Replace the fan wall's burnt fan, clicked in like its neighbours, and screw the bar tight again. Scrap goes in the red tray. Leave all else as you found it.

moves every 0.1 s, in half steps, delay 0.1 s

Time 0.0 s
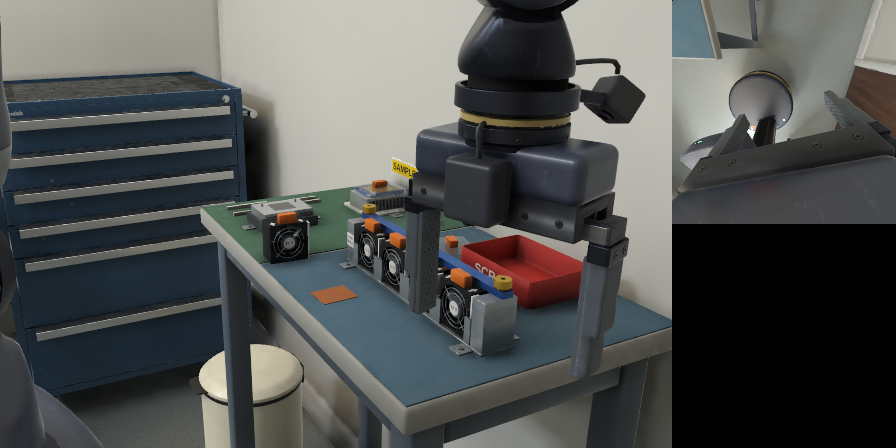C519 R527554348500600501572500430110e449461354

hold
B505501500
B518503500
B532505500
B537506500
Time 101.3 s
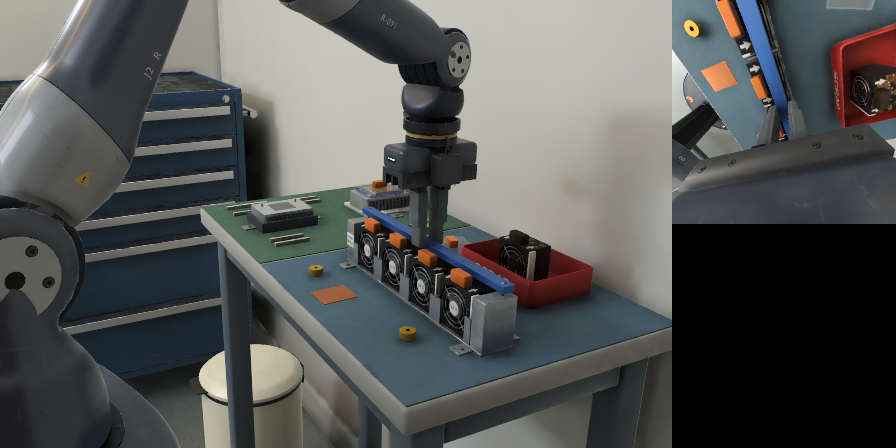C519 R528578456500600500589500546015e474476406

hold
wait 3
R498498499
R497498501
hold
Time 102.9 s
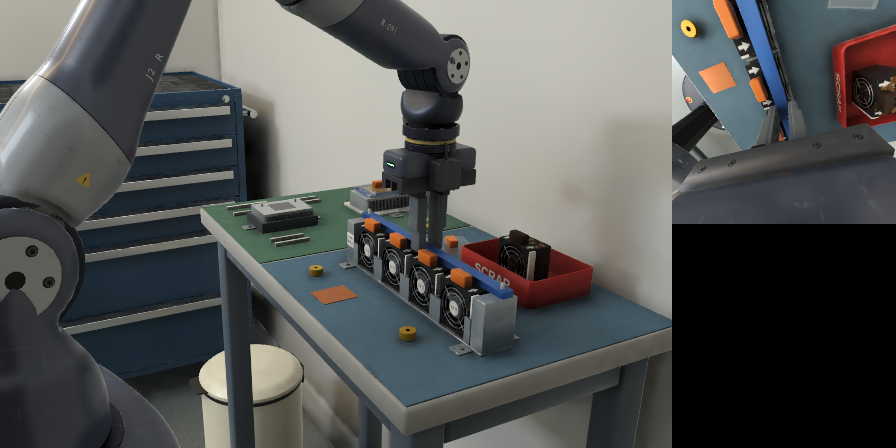C519 R528580456500600500589500546015e474476407

hold
hold
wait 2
R500496500500500500512
hold
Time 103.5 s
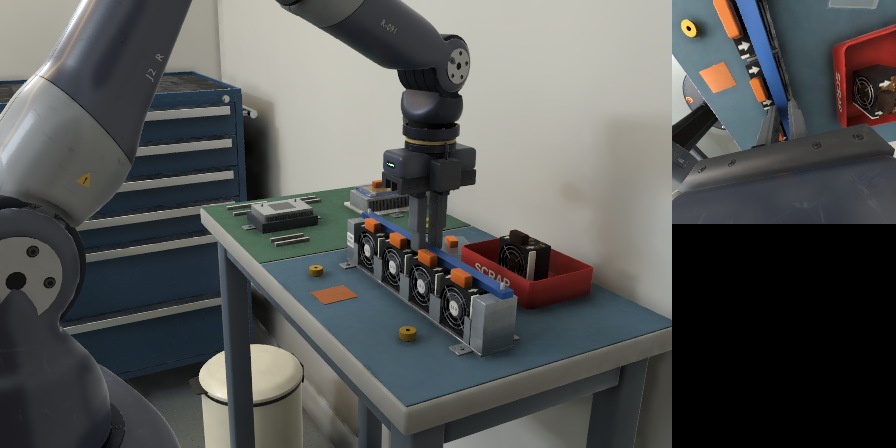C519 R528580456500600500589500546015e474476407

R499496497
hold
hold
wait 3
R498476499
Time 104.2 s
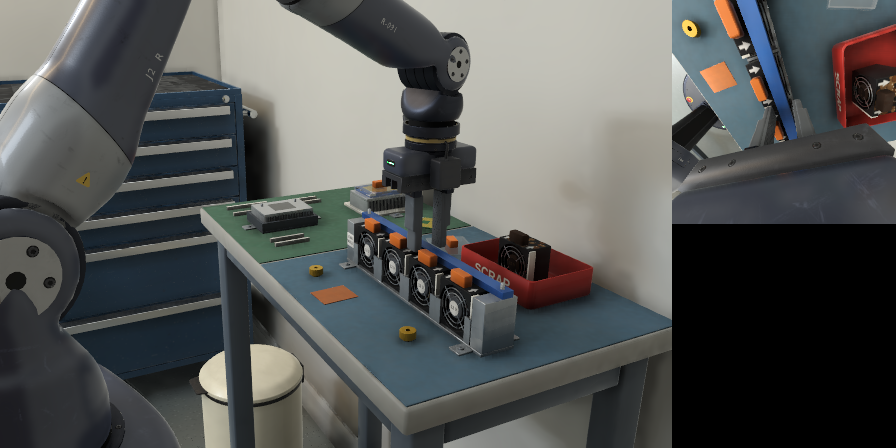C519 R528580456500600500589500546027e474476406

R493456502
R467452513
R438462527502500501505
R417478537
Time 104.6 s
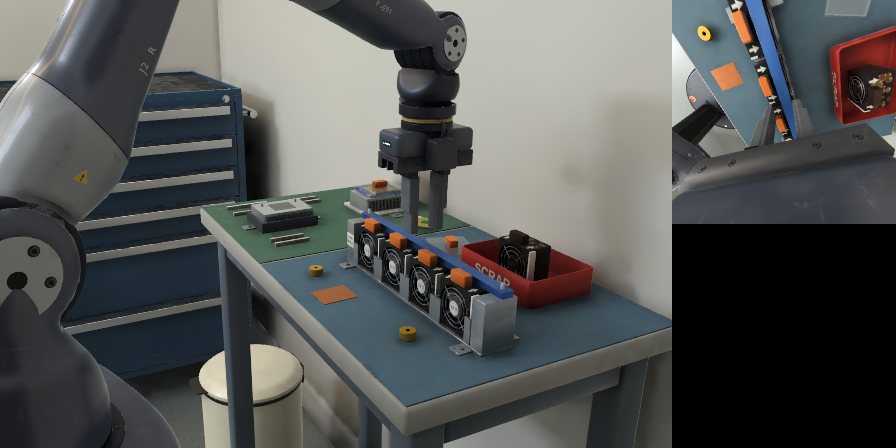C519 R525573457500600500589500546027e471474405

R408492539
R405498541
R407502541500500500500
R415518536
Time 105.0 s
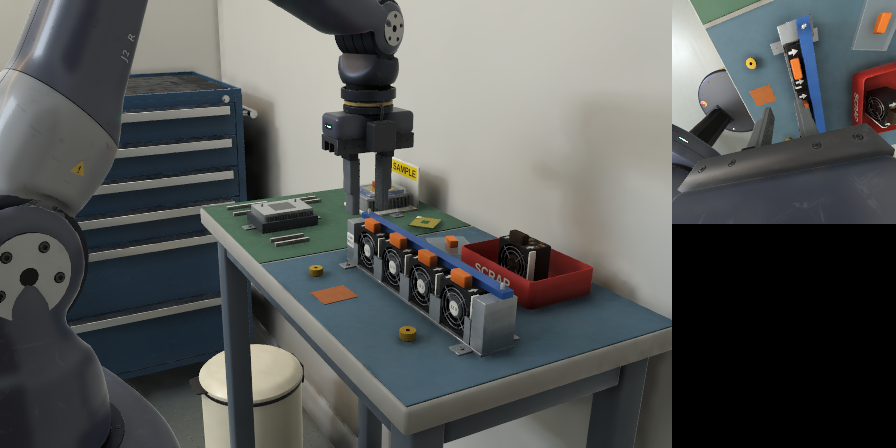C519 R503570468500600500589500546032e459470407

R431536529
R459550518
R484554507
R496546499
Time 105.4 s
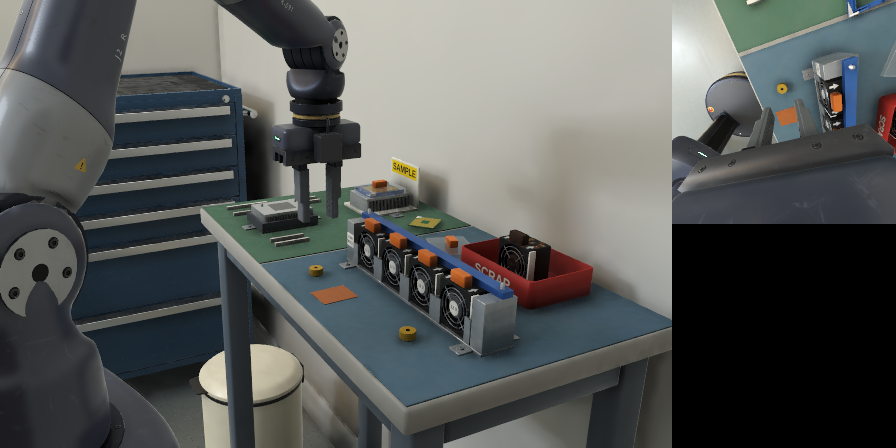C519 R491577473500600500589500546032e457471411

R501530498
R501514498
R501504498
hold
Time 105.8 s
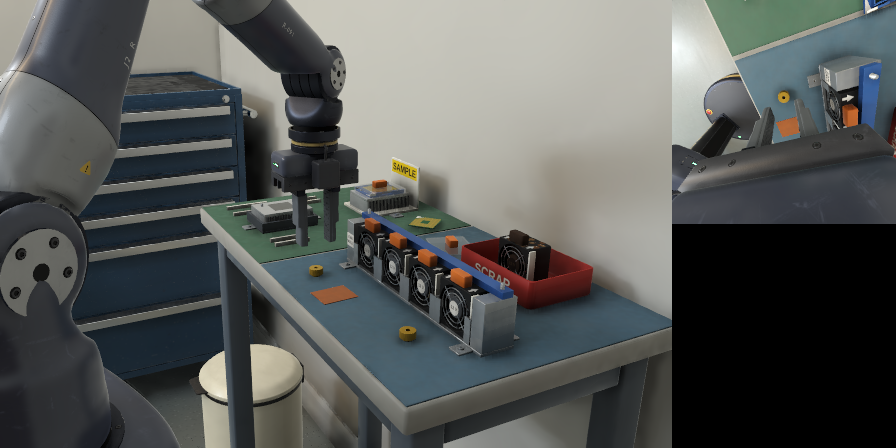C519 R491584474500600500589500546032e458474414

hold
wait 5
R500520500500500500497
R499540502
R499548502
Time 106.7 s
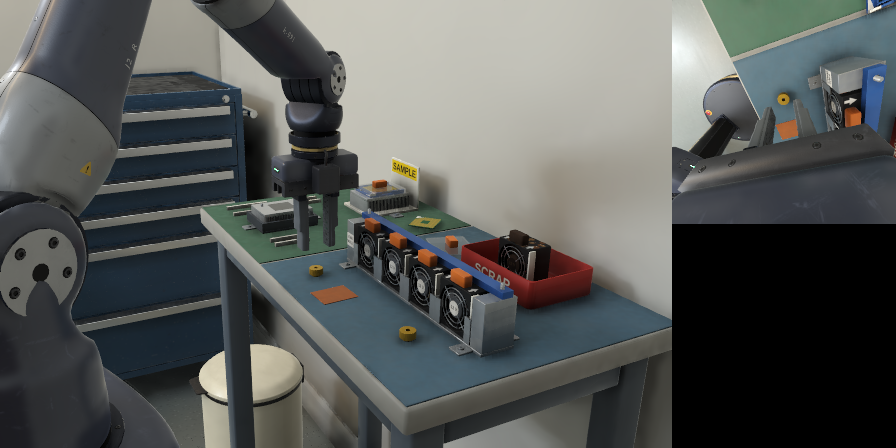C519 R491588474500600500589500546029e459474415

R500542500
R499532497
R499520497
R500510500
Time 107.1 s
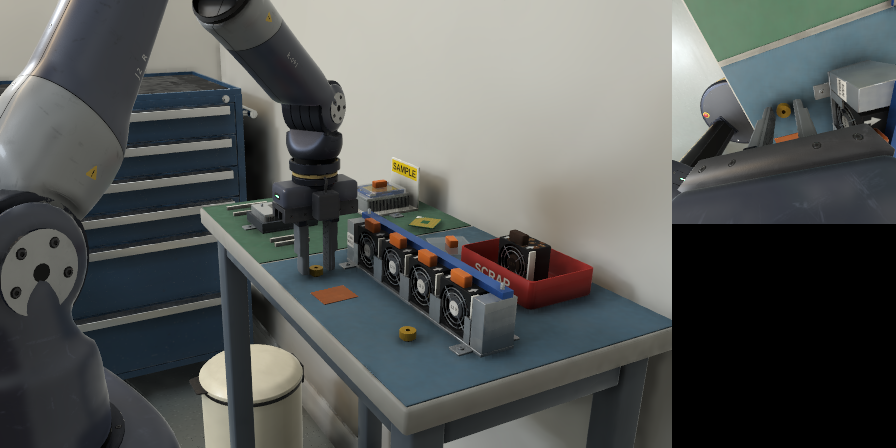C519 R491596474500600500589500546029e461478419

hold
R501498498
R499498497500500500483
hold
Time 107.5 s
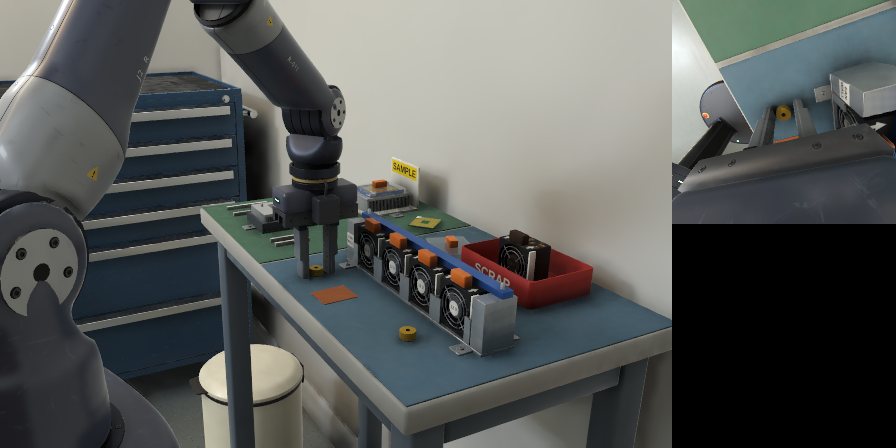C519 R491597474500600500589500546029e461479420

R501498498
hold
hold
R499498497502500501492
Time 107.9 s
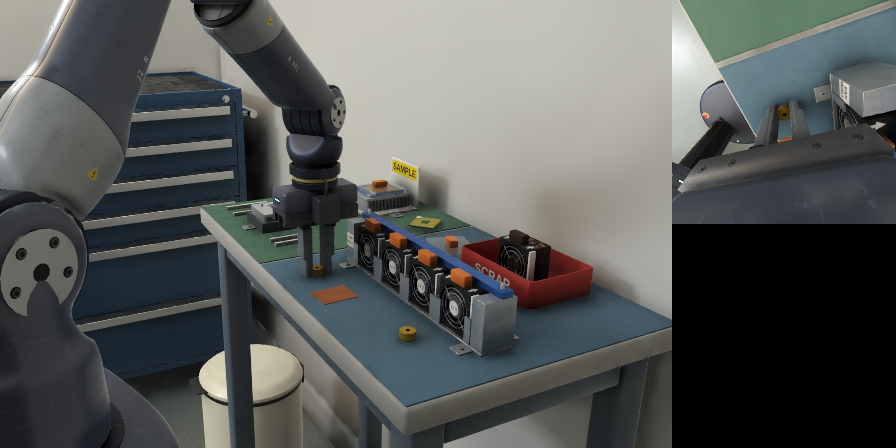C519 R491597474500600500589500546018e461479420

hold
hold
hold
R501478498500482500500
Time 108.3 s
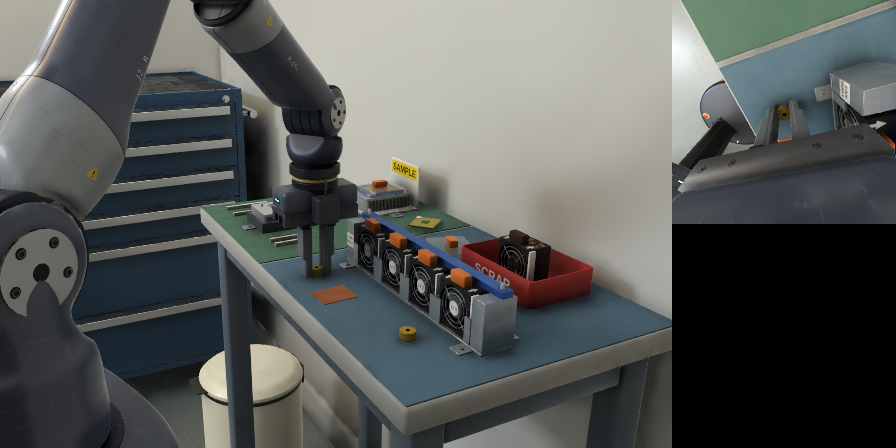C519 R491597474500600500589500546018e461479420

R501454498500460500500
R501430498500438500500
R501414498500422500500
R504406501500412500500
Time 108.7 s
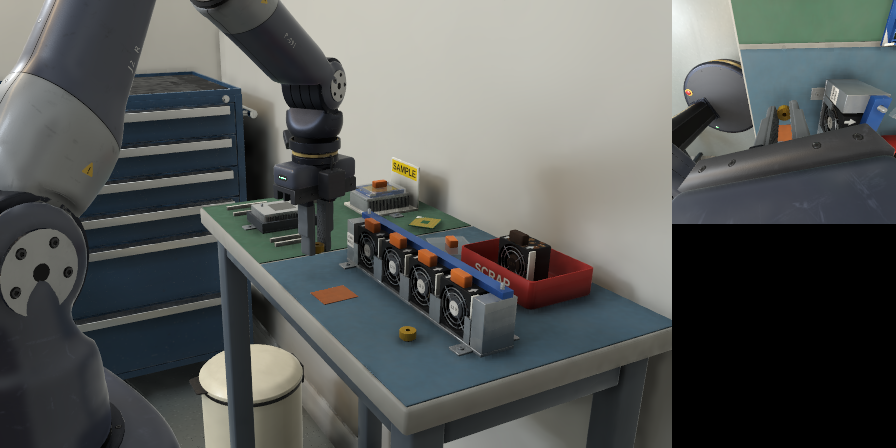C519 R491586474500600500568500573018e459475416

R512412509500406500500
R535438526498404499500
R558468544498404499500
R569488555499408502500
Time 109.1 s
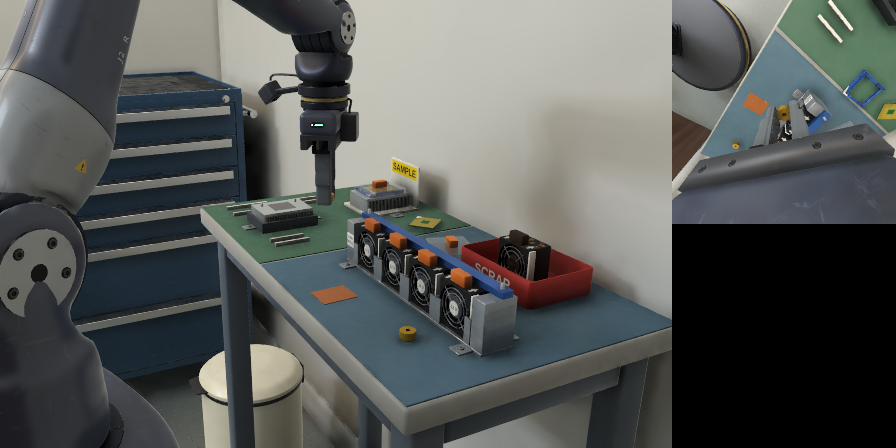C519 R496570479500600500504500600018e457471411

R565498553502418501500
R551512541502430501500
R531524525500440500500
R515526510501456498500
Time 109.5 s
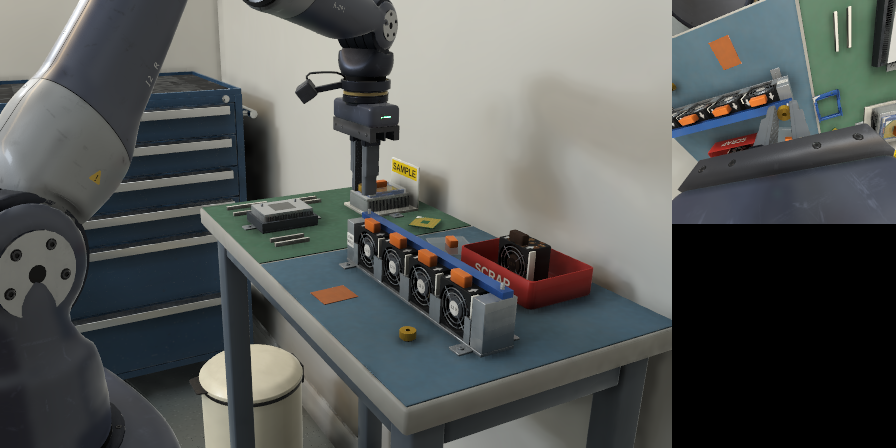C519 R508571489499600500449500586018e466481420

R504524501501470498500
hold
R499504497500496500500
hold
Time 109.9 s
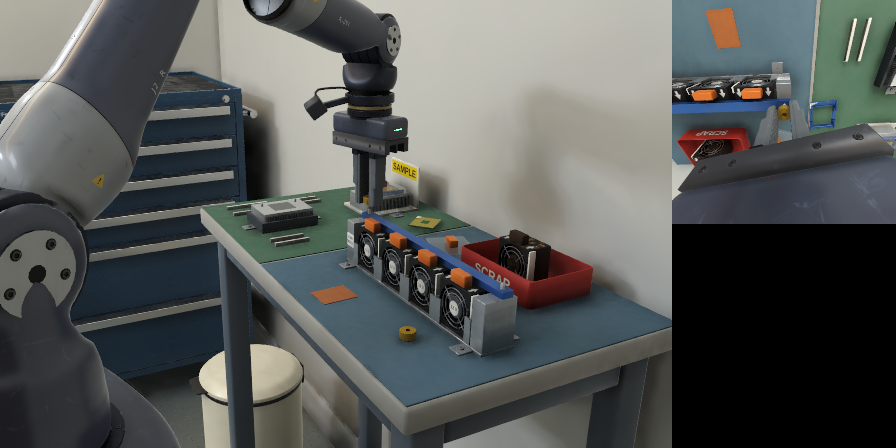C519 R510575490500600500433500575018e467484423

hold
R499504497
R499510497
R501512498
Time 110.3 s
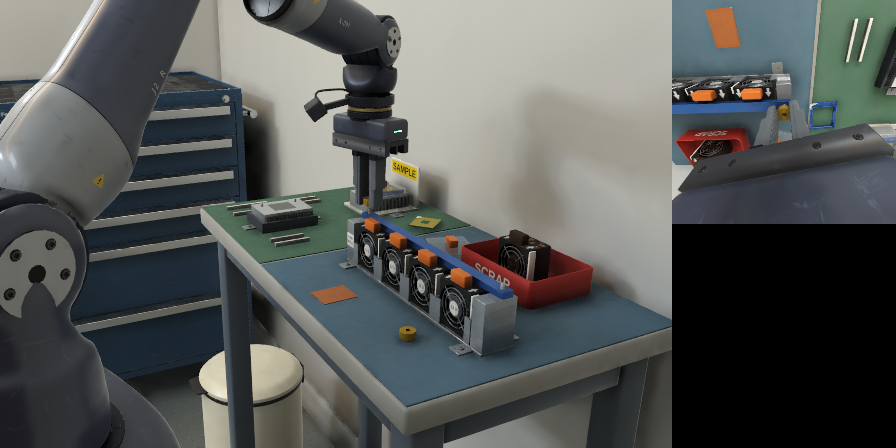C519 R510576490500600500433500575018e468484423

R501510498
hold
hold
R499500497500516500500
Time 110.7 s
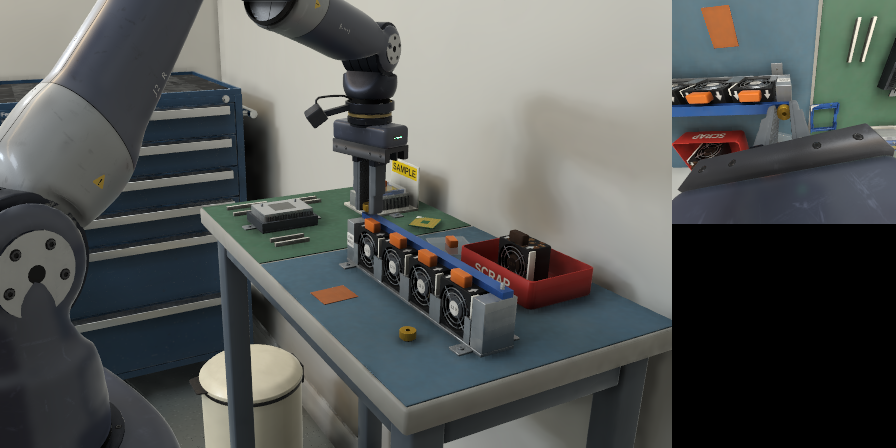C519 R510578490500600500433500575018e468485424

R499500497500538500500
R499500497500570500500
R499500497502596501500
R501500498503610499500
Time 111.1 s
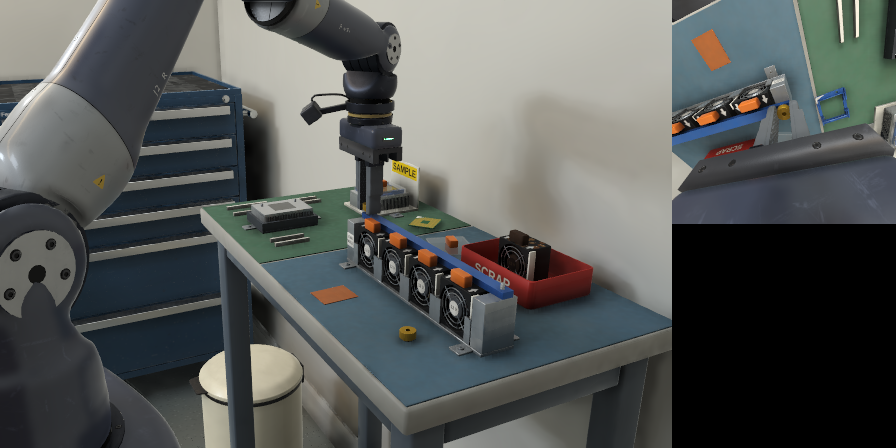C519 R510578490500600500467500594018e468485424

R501500498501610498500
R501500498500610500500
R501500498500612500500
R501500498501612498500
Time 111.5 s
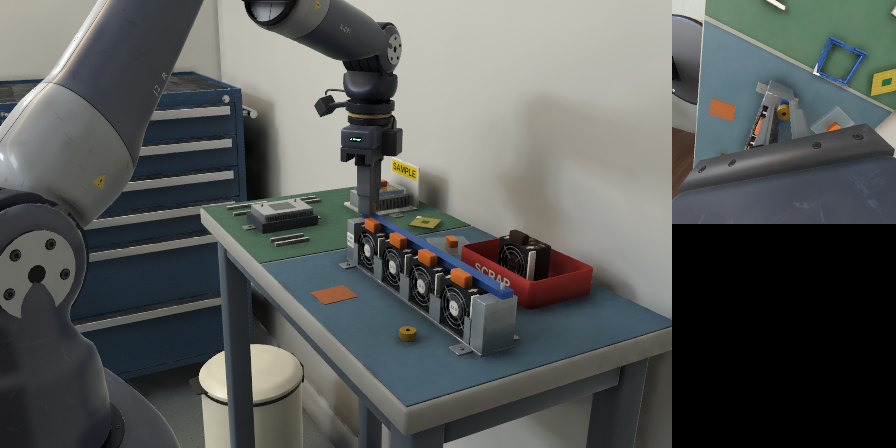C519 R510578490500600500546500589018e468485424

R501500498501612498500
R501500498501610498500
R501500498500610500500
R501500496500612500500
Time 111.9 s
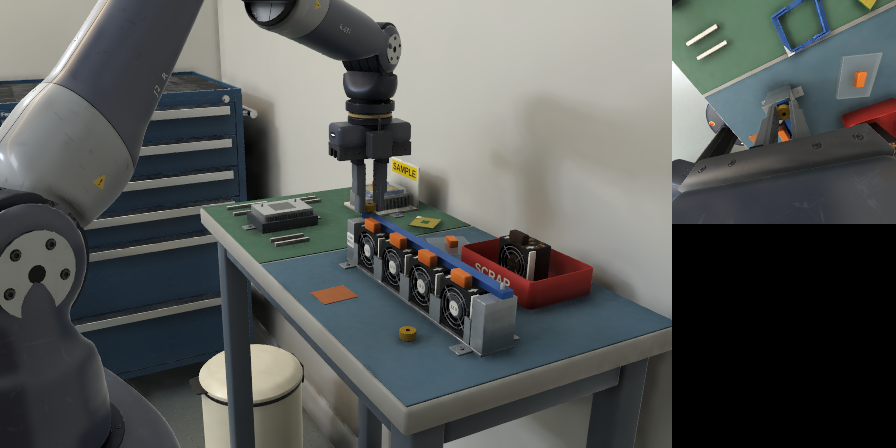C519 R510578490500600500597500525018e468485424

R501500496501612498500
R501500496501612498500
R501500496501610498500
R500500496501610498500
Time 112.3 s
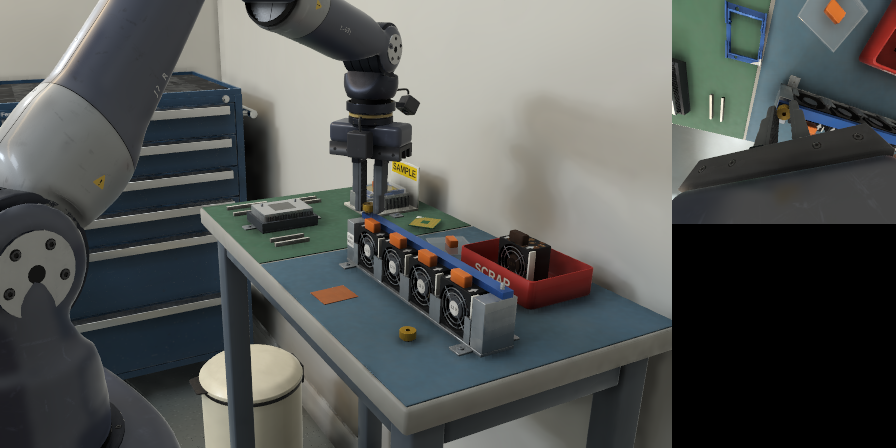C519 R510578490500600500583500445018e468485424

R500500496501612498500
R500500496500612500500
R500500496500612500500
R500500496500612500500
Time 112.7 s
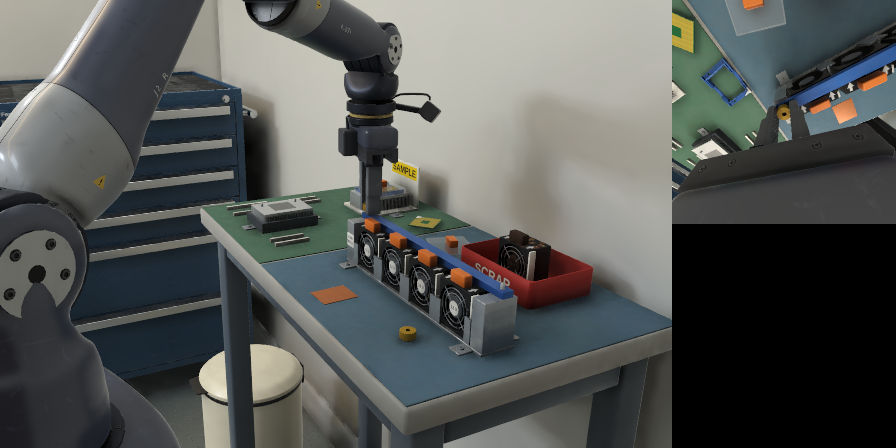C519 R510578490500600500515500401018e468485424

R500500496500612500500
R500500496500612500500
R500498496501612498500
R499498497501612498500
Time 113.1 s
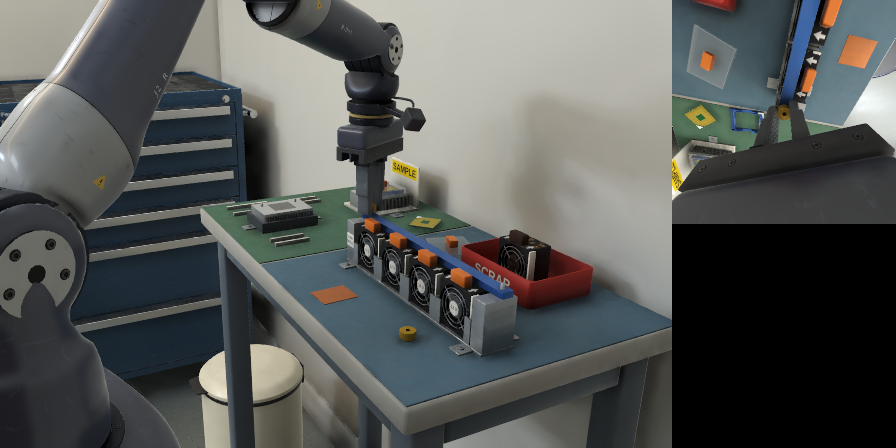C519 R510578490500600500437500422018e468485424

R499498497501612498500
R499498497501610498500
R499498497501606498500
R499498497501582498500
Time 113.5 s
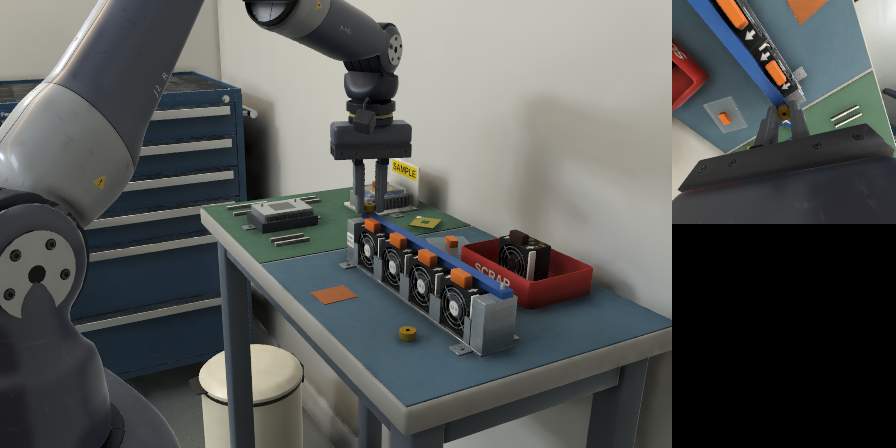C519 R510578490500600500400500494018e468485424

R499498497501552498500
R499498497501526498500
hold
hold
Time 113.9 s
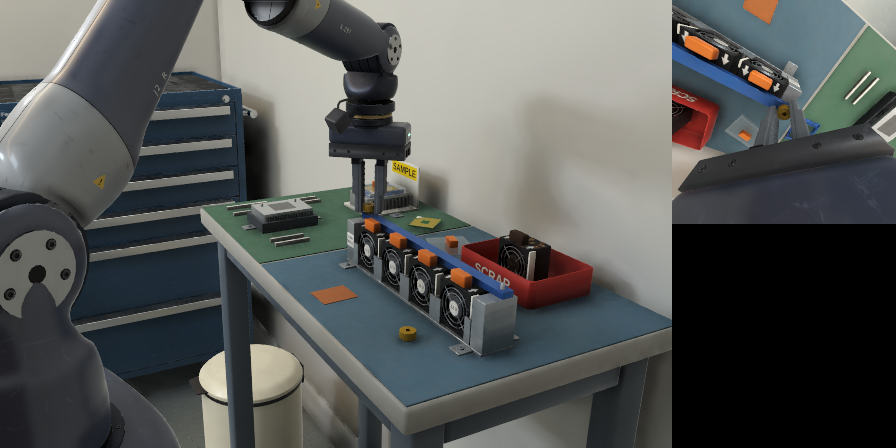C519 R510578490500600500404500528018e468484423

R501498498500482500510
R501498498500462500509
R501498498500432500500
R499498497500404500500
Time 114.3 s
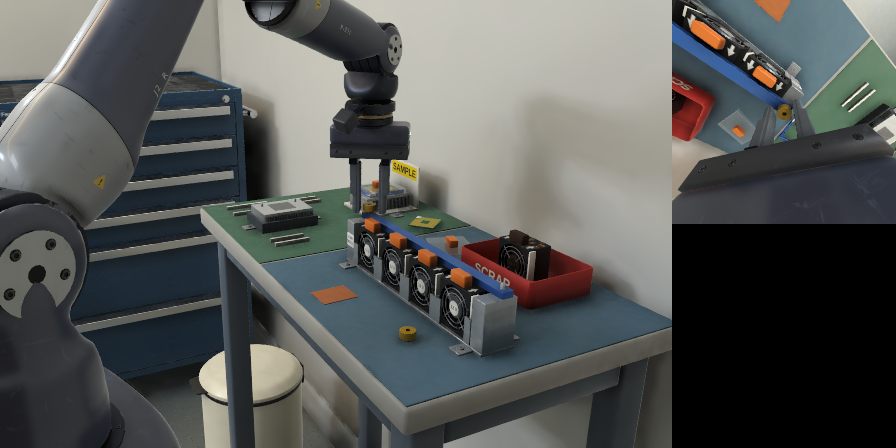C519 R510578490500600500400500508027e468485423

R499498497500392500500
R501498498499390502500
R501498498499388502500
R499498497500390500500
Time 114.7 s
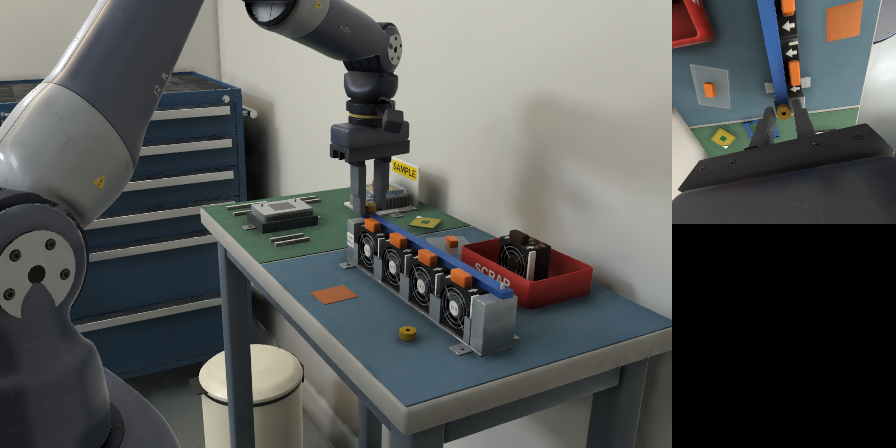C519 R510578490500600500425500434027e468485424

R499498497500388500500
R499498497500388500500
R501498498500390500500
R501498498499388502500
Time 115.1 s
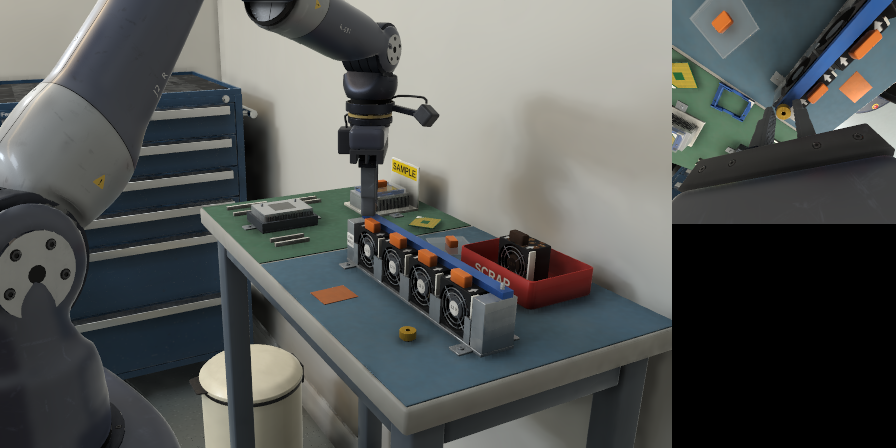C519 R510578490500600500498500400027e468485424

R501498498499388502500
R499500497500390500500
R499498497500388500500
R499498497500388500500
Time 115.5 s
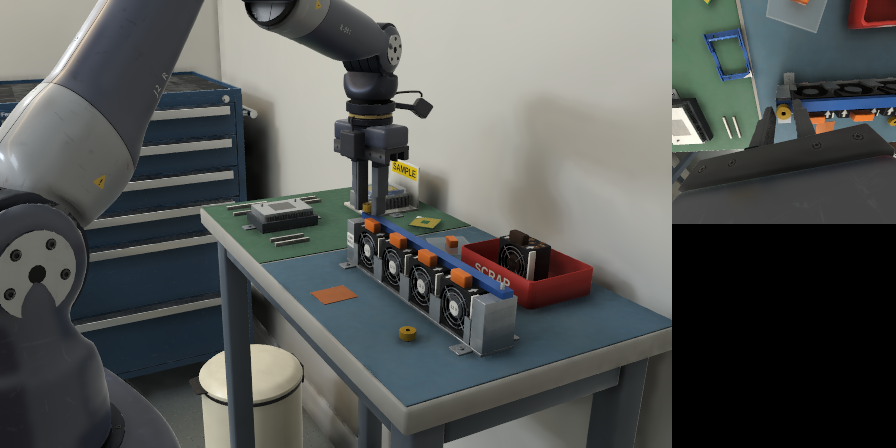C519 R510578490500600500573500431027e468485424

R501498498499388502500
R499498497499388502500
R499498497500388500500
R499498497500390500500
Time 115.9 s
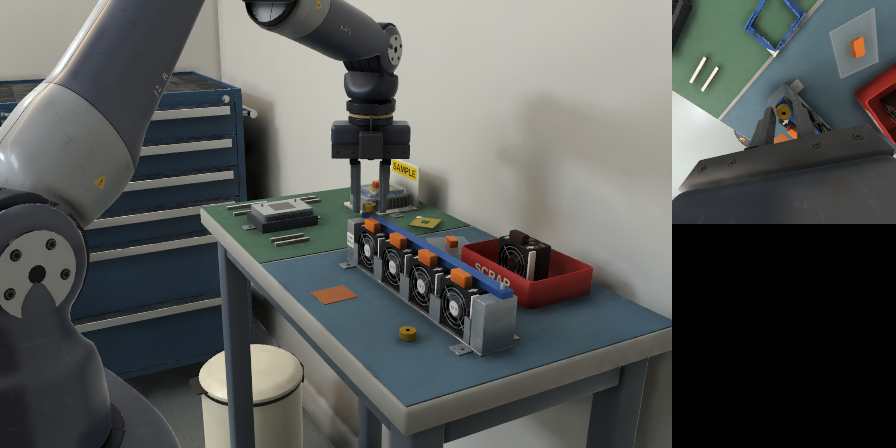C519 R510578490500600500598500519027e468485424

R501498498500390500500
R501498498500388500500
R499498497500390500500
R499498497499390502500
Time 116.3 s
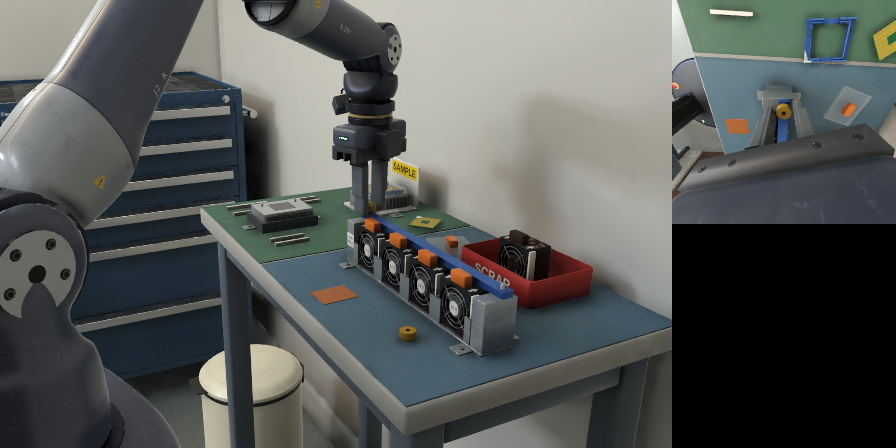C519 R510578490500600500561500579027e468485424

R499498497499388502500
R501498498500394500500
R499498497500418500500
R499498497500452500485
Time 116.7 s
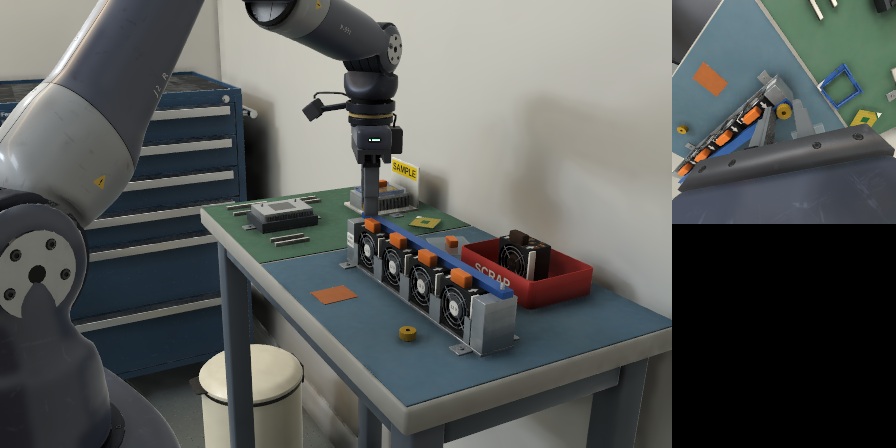C519 R510578490500600500486500599027e468485424

R499500497500492500500
R501498498500528500500
R501498498500566500500
R501498498503596499500
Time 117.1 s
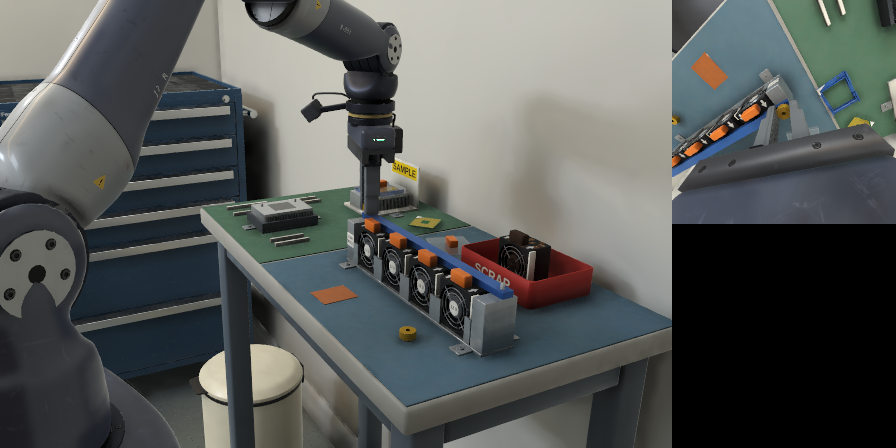C519 R510578490500600500489500599018e468485424

R501498498501610498492
R499498497500612500500
R500498496501610498500
R500498496501610498500
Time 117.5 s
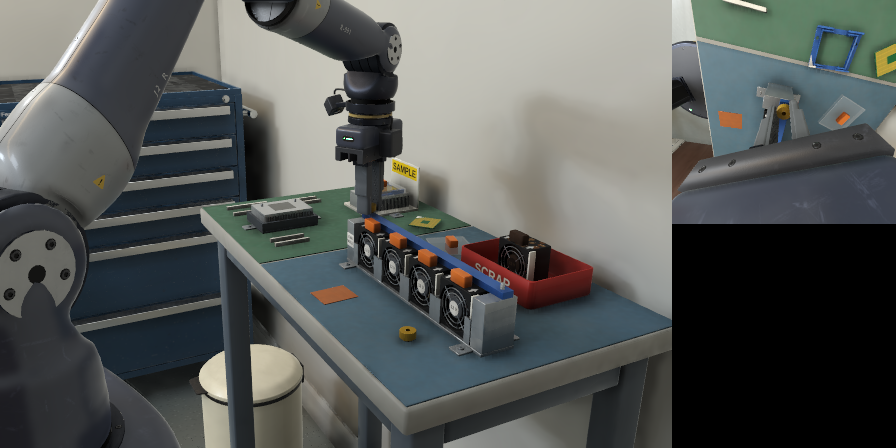C519 R510578490500600500564500576018e468485424

R500498496500610500500
R500498496500612500500
R500498496501614498500
R500498496501610498500
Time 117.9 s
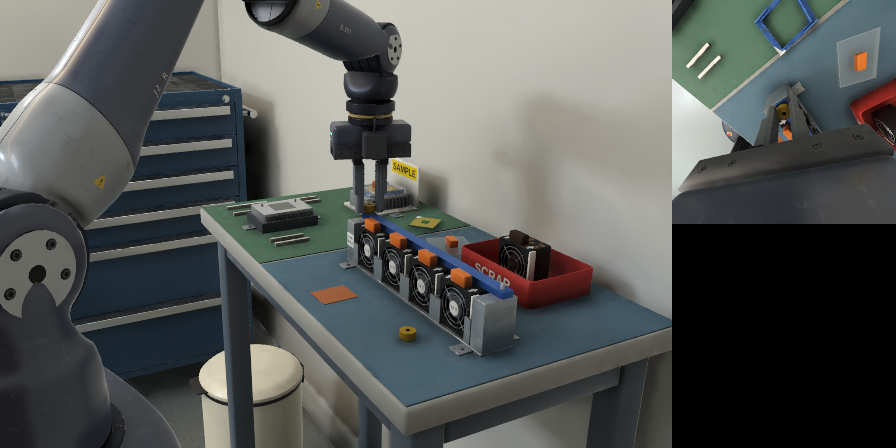C519 R510578490500600500600500493018e468485424

R500498496501610498500
R500498496500612500500
R500498496500612500500
R500498496500612500500
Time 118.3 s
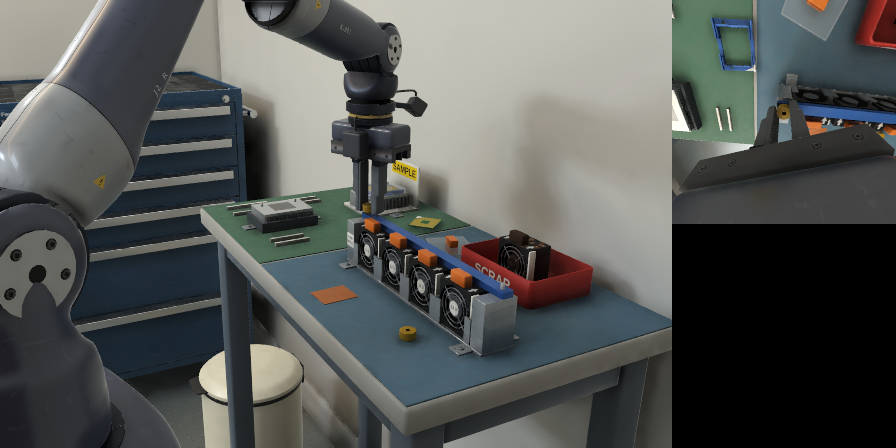C519 R510578490500600500570500429018e468485424

R499498497500612500500
R499498497501612498500
R499498497501612498500
R499498497500610500500
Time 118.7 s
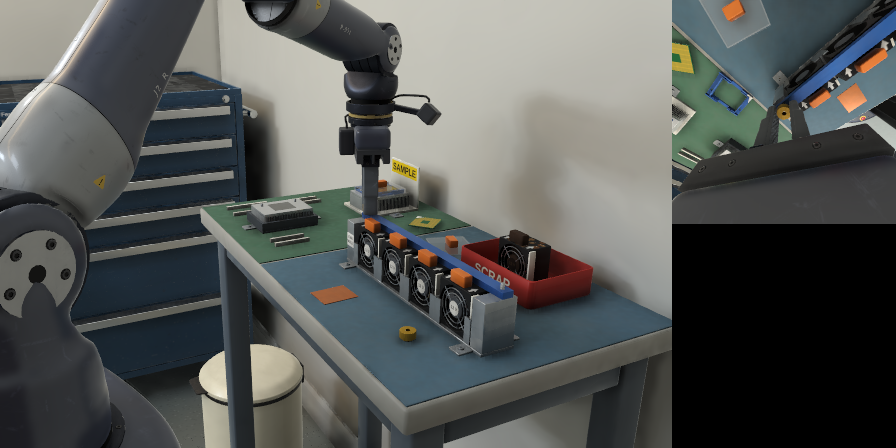C519 R510578490500600500494500400018e468485424

R499498497500610500500
R499498497500612500500
R499498497501612498500
R499498497501612498500
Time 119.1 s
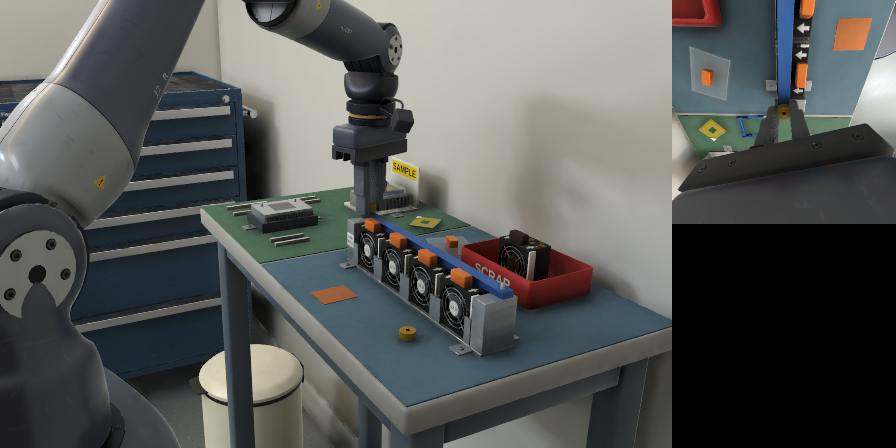C519 R510578490500600500422500437018e468485424

R499498497501612498500
R499498497501606498500
R499498497500582500500
R499498497500552500500
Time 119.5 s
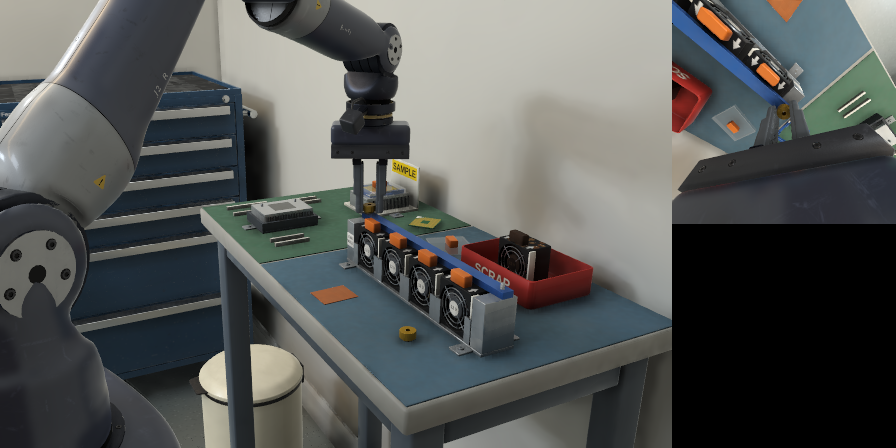C519 R510578490500600500401500511018e468485424

R499498497500526500500
hold
hold
R499498497500482500510
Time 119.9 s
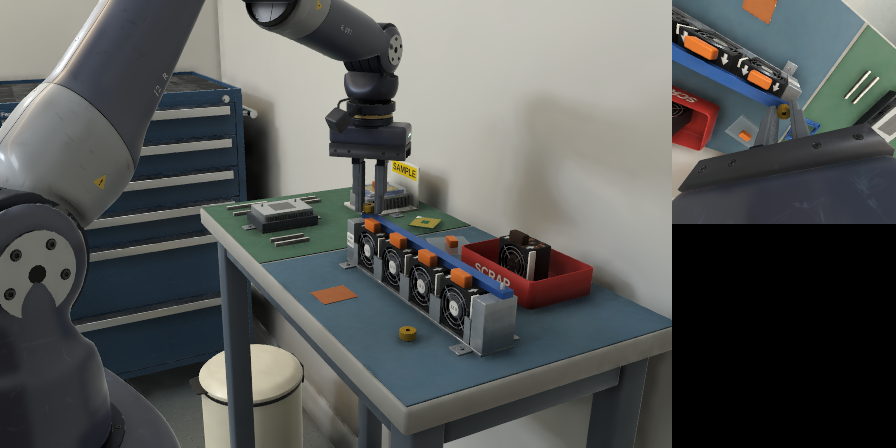C519 R510578490500600500404500528018e468485424

R499498497500462500509
R501498498500430500500
R501498498500404500500
R501500498500392500500
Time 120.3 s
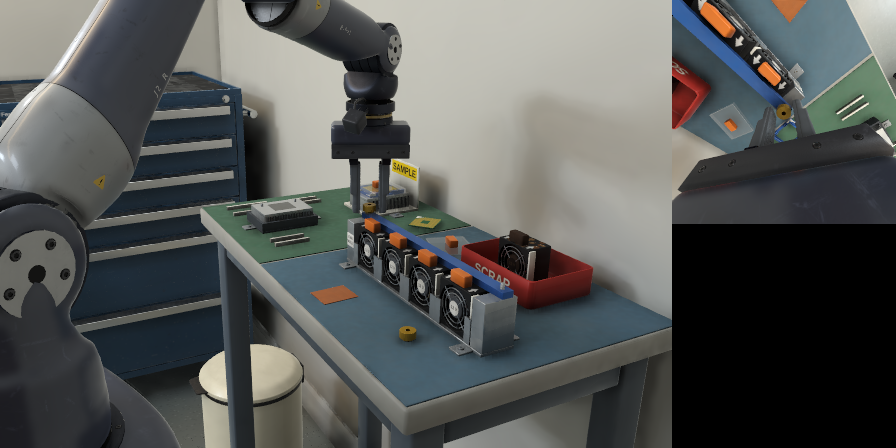C519 R510578490500600500402500480027e468485424

R499498497500390500500
R499498497499388502500
R499498497499388502500
R501498496499390502500
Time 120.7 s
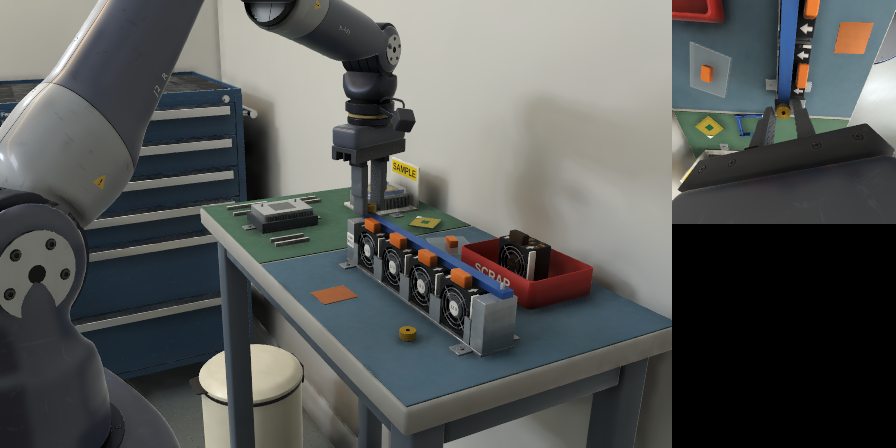C519 R510578490500600499440500420027e468485424

R501498496500388500500
R501498498502390501500
R499498497499390502500
R499498497499388502500
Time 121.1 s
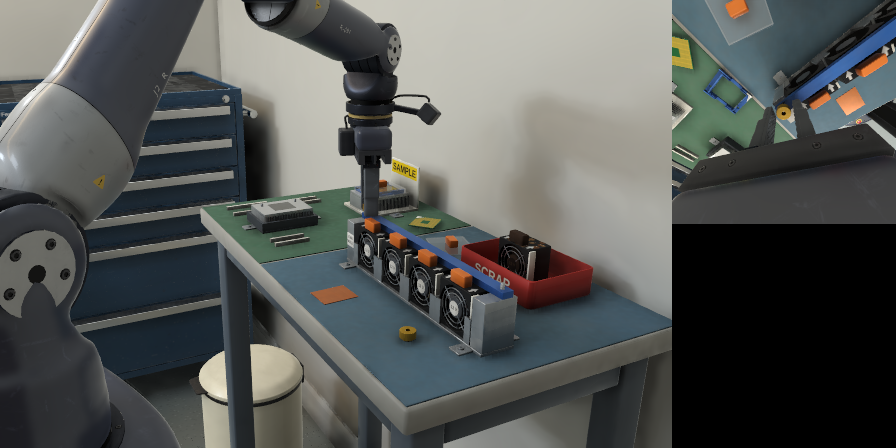C519 R510578490500600500519500402027e468485424

R499498497500388500500
R501498498500390500500
R501498498500390500500
R499500497499390502500
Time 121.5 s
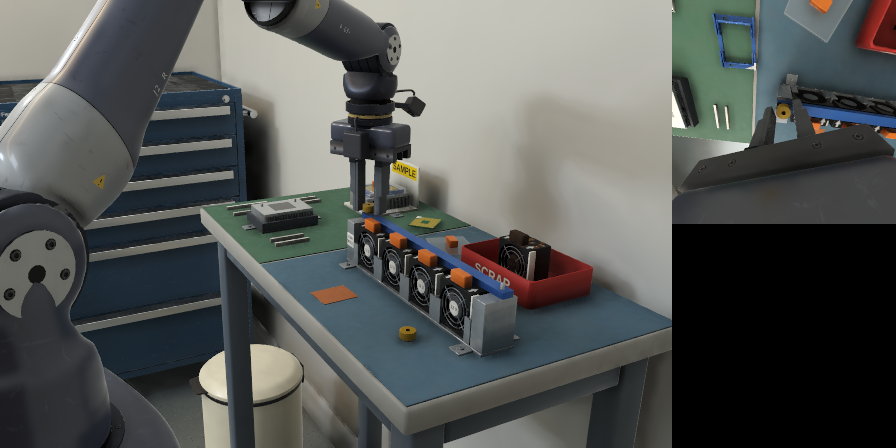C519 R510578490500600500586500449027e468485424

R499498497499390502500
R501498498500388500500
R499498497500390500500
R499498497500388500500
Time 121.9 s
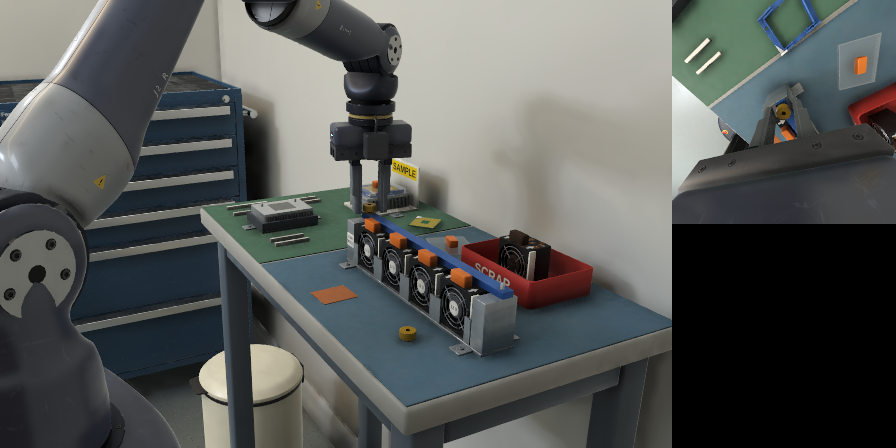C519 R510578490500600500596500529027e468485424

R499498497500388500500
R501498498499390502500
R501498498499390502500
R499498497500390500500
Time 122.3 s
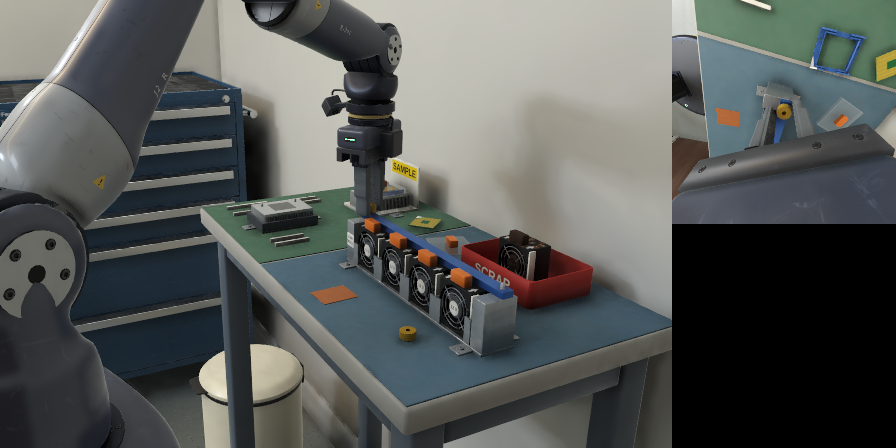C519 R510578490500600500543500590027e468485424

R499498497500394500500
R499498497500418500500
R501498498500450500485
R499498497500490500500
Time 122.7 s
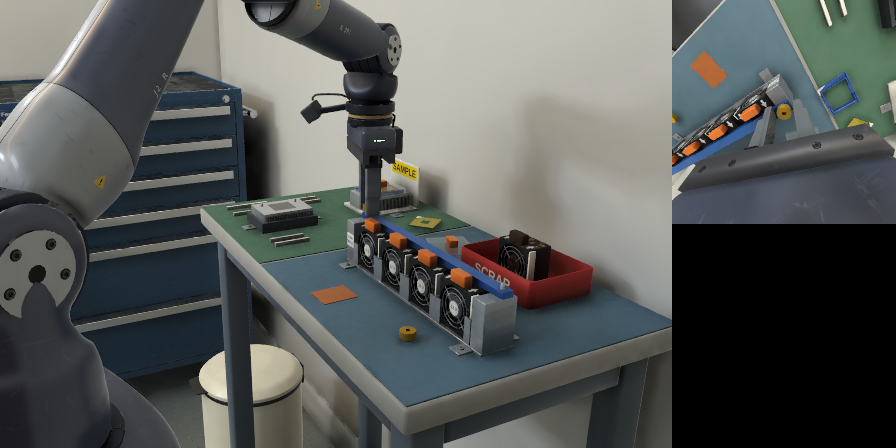C519 R510578490500600500476500597027e468485424

R499498497500528500500
R499498497502568501500
R499498497502598501500
R499498497501610498492
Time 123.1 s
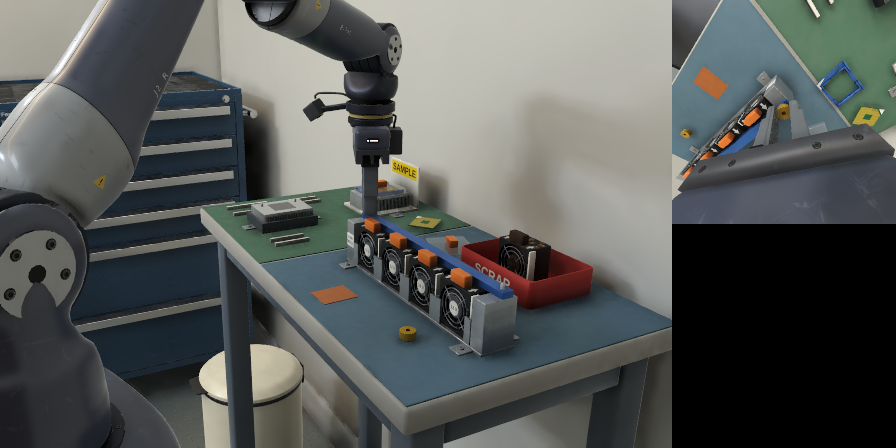C519 R510578490500600500507500600018e468485424

R499498497501612498500
R499498497500610500500
R499498497500610500500
R499498497500610500500
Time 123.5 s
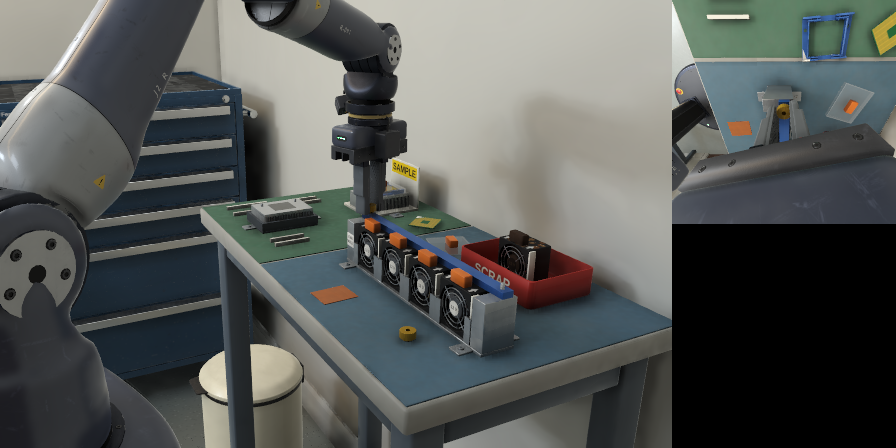C519 R510578490500600500579500562018e468485424

R499498497501612498500
R499498497501610498500
R499498497501610498500
R499498497501612498500
